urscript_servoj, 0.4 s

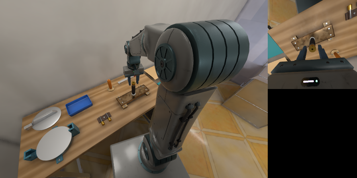R joints 1 1 1 116 0 63 0, 433 -3 147, -1 0 -100, 1 100 0, 40. Torso joints 390. Camera -1 127 580, 65 -20 -74, -29 -96 0
servoj([0.0212, 0.0218, 0.0138, 2.0306, -0.0002, 1.0942, 0.0052])
rq_move(162)
set_torso([0.390])

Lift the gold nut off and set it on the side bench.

servoj([0.0091, 0.0230, 0.0002, 2.0298, 0.0038, 1.0946, 0.9162])
